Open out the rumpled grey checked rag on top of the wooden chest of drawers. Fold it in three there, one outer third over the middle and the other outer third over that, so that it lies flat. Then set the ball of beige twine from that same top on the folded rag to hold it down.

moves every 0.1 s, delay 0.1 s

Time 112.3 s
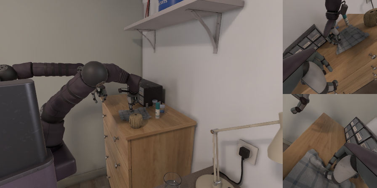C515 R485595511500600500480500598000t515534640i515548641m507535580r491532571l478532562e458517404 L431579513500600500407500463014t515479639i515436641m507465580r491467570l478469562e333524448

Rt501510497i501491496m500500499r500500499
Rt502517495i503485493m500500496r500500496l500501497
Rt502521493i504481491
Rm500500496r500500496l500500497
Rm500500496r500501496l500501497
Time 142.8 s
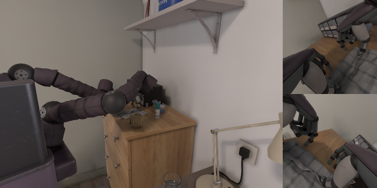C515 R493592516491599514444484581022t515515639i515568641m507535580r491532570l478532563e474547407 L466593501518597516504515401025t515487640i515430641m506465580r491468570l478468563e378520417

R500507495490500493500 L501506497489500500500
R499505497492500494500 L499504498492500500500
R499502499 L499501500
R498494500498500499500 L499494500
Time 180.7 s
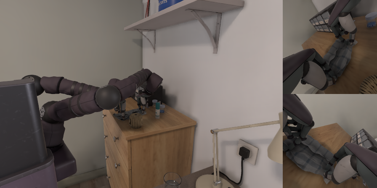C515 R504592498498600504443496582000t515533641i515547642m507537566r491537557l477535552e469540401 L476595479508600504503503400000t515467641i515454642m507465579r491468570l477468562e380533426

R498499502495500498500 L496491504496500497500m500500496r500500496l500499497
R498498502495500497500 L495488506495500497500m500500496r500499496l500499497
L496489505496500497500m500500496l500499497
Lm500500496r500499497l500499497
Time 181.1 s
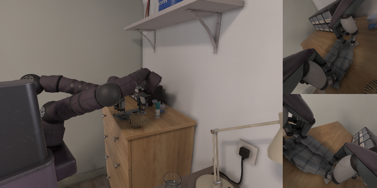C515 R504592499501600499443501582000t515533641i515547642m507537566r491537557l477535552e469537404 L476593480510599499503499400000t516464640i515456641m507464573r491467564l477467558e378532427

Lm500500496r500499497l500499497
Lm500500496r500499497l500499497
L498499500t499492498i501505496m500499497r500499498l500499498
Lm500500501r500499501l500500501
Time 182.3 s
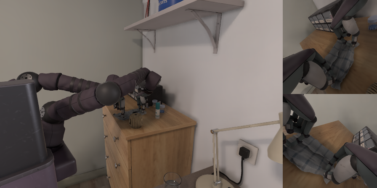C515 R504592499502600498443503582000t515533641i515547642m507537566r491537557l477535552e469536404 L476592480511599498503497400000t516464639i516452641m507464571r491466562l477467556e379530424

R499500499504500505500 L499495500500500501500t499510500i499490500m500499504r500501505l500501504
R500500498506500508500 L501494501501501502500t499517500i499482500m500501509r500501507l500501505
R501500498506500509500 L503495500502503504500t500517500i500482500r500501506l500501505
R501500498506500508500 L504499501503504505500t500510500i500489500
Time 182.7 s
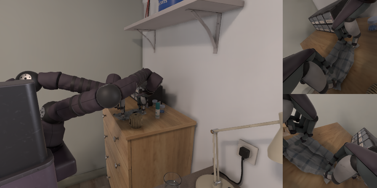C515 R504592499496600502443496582000t515533641i515547642m507537566r491537557l477535552e470539403 L476591480510599498502498400009t515476639i515440641m507464577r491467568l478468561e381528421

R501500499505500507500 L503502501503504506500l500500501e513518498
R499499499504500505500 L503506501502503505500i499500500
L502508500502502504500i500501500
L500509500t500499500
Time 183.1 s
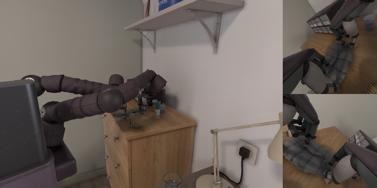C515 R504592498489599507444488582000t515533641i515547642m507537566r491537557l477535552e471544403 L477591481504600500499501400019t515483639i515433641m507465580r491468570l478468563e384532420

L499508500
R499499500 L498506500i500501500
L498505500
hold
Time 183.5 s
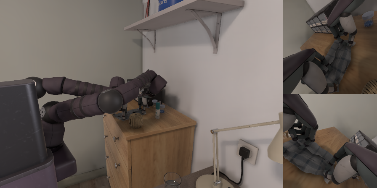C515 R504592498488599508444487582000t515533641i515547642m507537566r491537557l477535552e471544402 L478594481502600501498502400018t515482639i515434641m507465580r491468570l478468563e385534420

hold
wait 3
L498501500
L498502500
L498503500
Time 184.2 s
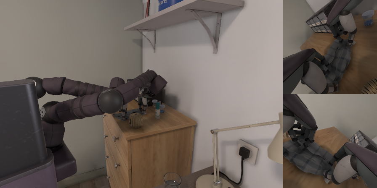C515 R504592498488599508444487582000t515533641i515547642m507537566r491537557l477535552e471544402 L477595481503600502498502400017t515482639i515435641m507465580r491468570l478468563e385535420

hold
L498502500
Lt500500501
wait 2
Lt500499500
hold
Lt500494500i500505500
Lt500495500
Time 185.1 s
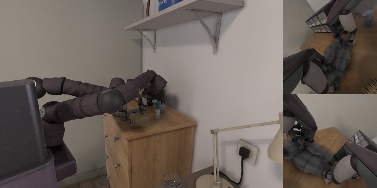C515 R504592498488599508444487582000t515533641i515547642m507537566r491537557l477535552e471544402 L478595481503600501498501400017t515482640i515435641m507465580r491468570l478468563e385535420

Lt500495500i500505500
Lt500495500i500506500
hold
Lt500495500i500506500
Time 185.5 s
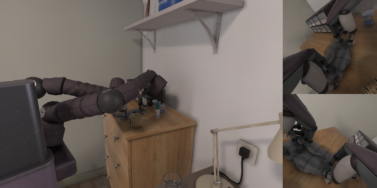C515 R504592498488599508444487582000t515533641i515547642m507537566r491537557l477535552e471544402 L478595481503600501498501400010t515478640i515441641m507465580r491468570l478468563e385535420

Lt500495500i500506500
Lt500495500i500506500
Lt500495500i500506500
Lt500495500i500506500
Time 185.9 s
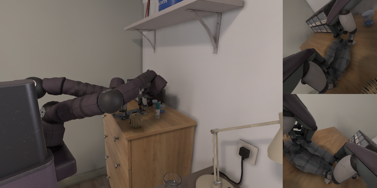C515 R504592498488599508444487582000t515533641i515547642m507537566r491537557l477535552e471544402 L478595481503600501498501400002t515473640i515448641m507465580r491468570l478468563e385535420

Lt500495500i500506500
Lt500495500i500506500
Lt500494500i500506500
Lt501493499
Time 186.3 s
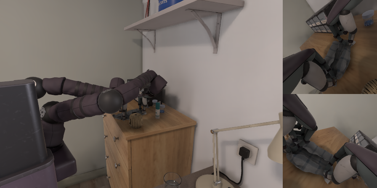C515 R504592498488599508444487582000t515533641i515547642m507537566r491537557l477535552e471544402 L478595481503600502498502400000t515469640i515454642m507465580r491468570l478468563e385535420

Lt501495499i501505498
Lt501490497i502509496m500500499r500500498l500500499
Lt501486496i502513494m500500496r500500496l500500497
Li502513494
Lm500500496r500500496l500499497
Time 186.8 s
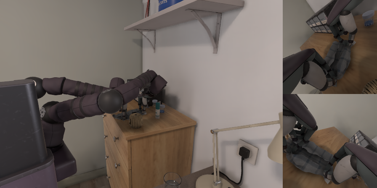C515 R504592498488599508444487582000t515533641i515547642m507537566r491537557l477535552e471544402 L478595481503600502498502400000t515469641i515455642m507464577r491468567l478468561e385535420

Lm500500496r500499496l500499497
Lm500500496l500499497
Lm500500496r500499497l500499497
Lm500500496r500499497l500499497
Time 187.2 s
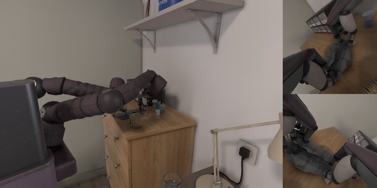C515 R504592498488599508444487582000t515533641i515547642m507537566r491537557l477535552e471544402 L478595481503600502498502400000t515469641i515455642m507464573r491467563l477467557e385535420

Lm500500496r500499497l500499497
Lm500500496r500499497l500499497
Lm500499497r500499498
Lm500499497r500498498l500499498
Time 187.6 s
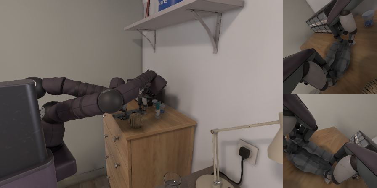C515 R504592498488599508444487582000t515533641i515547642m507537566r491537557l477535552e471544402 L478595481503600502498502400000t515469641i515455642m507464569r491466560l477466554e385535420

hold
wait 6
R497496502498500498500 L497498501498500499500
R495493505496500497500 L495494502496500497500
R493489508494500495500 L493490505494499495500
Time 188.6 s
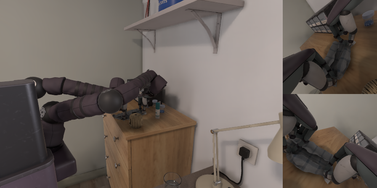C515 R504592498488599508444487582000t515533641i515547642m507537566r491537557l477535552e471544403 L478595481503600501498502400000t515469641i515455642m507463566r491464558l477465552e385535420

R491487511492500494500 L491488507493498494500
R490488513492500494500 L490489508493498493500
R489489514492500494500 L490492508493497493500
R489492514492500494500 L490495508495496493500
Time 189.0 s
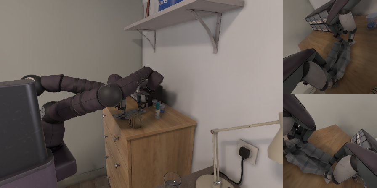C515 R502589501494600500443496582000t515533641i515547642m507537566r491537557l477535552e470538406 L476592482508600495499495400000t515469641i515455642m507463566r491464558l477465552e382532423

R489493514493500495500 L491497506496496494500
R491495510495500496500 L494498504
L496499502
hold
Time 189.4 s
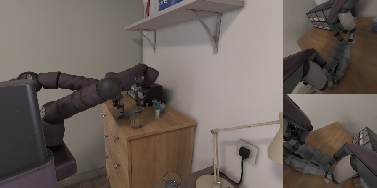C515 R500587505499600492443506582000t515533641i515547642m507537566r491537557l477535552e470532411 L474591484515598490503490401000t515469641i515455642m507463566r491464558l477465552e377529426

hold
L498499500499500500500
hold
hold
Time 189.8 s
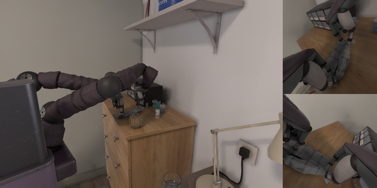C515 R499586505500600491443507582000t515533641i515547642m507537566r491537557l477535552e469531412 L474591485516598490503489401000t515469641i515455642m507463566r491464558l477465552e377529426

hold
R496501504498500499500 L497500501499499499500
R493502508496500497500 L496500503498498499500
R490504512494500496500 L494500505496497498500
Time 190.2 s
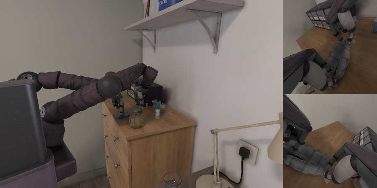C515 R499587505500600491443508582000t515533641i515547642m507537566r491537557l477535552e469531412 L474591485516598489503489401000t515469641i515455642m507463566r491464558l477465552e377530426

R489505514494500496500 L493501506496497498500
R489507513494500496500 L493501505496497498500
R490508512495500496500 L494502505496497499500
R491509510495500496500 L494502506496498499500
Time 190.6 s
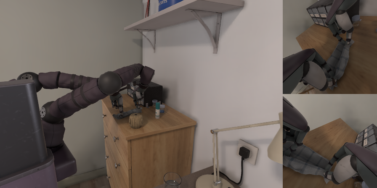C515 R497588509504599485444515581000t515533641i515547642m507537566r491537557l477535552e469528416 L473591486518597486506485401000t515469641i515455642m507463566r491464558l477465552e377530427

R492509509496500497500 L494503506497498500500
R494507506 L495502504498499500500
hold
hold
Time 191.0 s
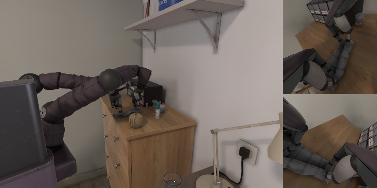C515 R495591512507598480444521581000t515533641i515547642m507537566r491537557l477535552e469526420 L471592488519597483508481402000t515469641i515455642m507463566r491464558l477465552e377532428

L498500500
hold
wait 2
Rt501520493i503482491 Lt501487496i502512494
Rt501510496i502493495m500500502r500498503l500499503 Lt501495498i501503497m499501502r500501503l500501503
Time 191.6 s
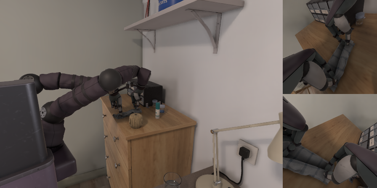C515 R495592512508598480444521580000t515533641i515547642m507537566r491537557l477535552e469526420 L471592488519597482508481402000t515469641i515455642m507463566r491464558l477465552e377532429

Rt500493499i500511499m500499506r500498506l500499506 Lt501508499i500486499m499502509r500504508l500501506
Rt499483499i498522499m500498508r500496509l500498507 Lt501516499i499476499m499500509r500502508l500502508
R498499500t499479500i499523500m500499506r500499507l500499506 Lt500518500i499476500m500501506r500501507
Rt499486500i499514500m500500507r500499507l500498505 Lt500511500i500487500m500500503r500501506l500502505
